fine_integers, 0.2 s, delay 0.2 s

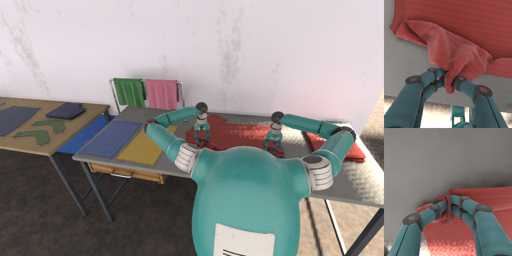R 486 -152 862, 1 0 -100, 0 100 0, 3, tips 0 -10 143, 12 11 145, -12 11 146. L 451 265 904, -3 0 -100, 13 -99 0, 1, tips 0 10 144, 12 -9 146, -12 -8 146. Base. Camera -534 40 1683, 80 23 -55, 24 -97 -6
48595,-15249,86193,20,31350,31,303,0,-955,14347,1152,1066,14539,-1151,1050,14556,45148,26517,90392,-31315,-2059,436,120,0,967,14437,1151,-896,14577,-1152,-830,14556,0,0,0

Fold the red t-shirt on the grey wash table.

47069,-15371,86190,28,31355,29,0,0,-249,13979,1152,369,14276,-1152,337,14290,41172,26027,89564,-31296,-3209,1009,0,0,26,14002,1152,-168,14269,-1151,-117,14247,1,12,0
